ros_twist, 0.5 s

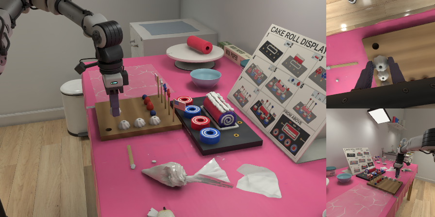R 547 57 841, 1 0 -100, 1 100 0, 33. Base. Camera 455 -801 1280, 24 86 -46, 96 -28 -1

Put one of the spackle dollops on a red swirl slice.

twist: {linear: {x: 0.194, y: 0.060, z: 0.096}, angular: {x: 0.00, y: 0.00, z: 0.00}}
gripper: {position: 0.028}
cmd_vel: {linear: {x: 0.000, y: 0.000}, angular: {z: 0.000}}
